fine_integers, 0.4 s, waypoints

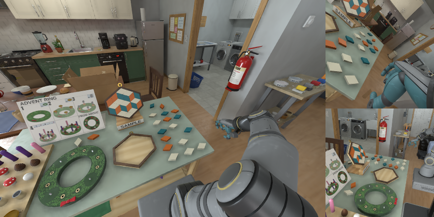R 240 -296 990, 0 0 -100, 99 -14 0, 31, tips 13 9 93, 13 68 92, 5 37 63. Base. Camera 18 126 1449, 72 -29 -63, -38 -93 0
24024,-29565,98953,-23742,-20571,-57,3059,1313,921,9256,1289,6828,9233,501,3652,6256,0,0,0

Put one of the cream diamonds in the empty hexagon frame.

27742,-27132,89161,-25589,-18221,-90,1913,1314,2159,8834,1393,6095,9015,519,3655,6010,-6,9,1
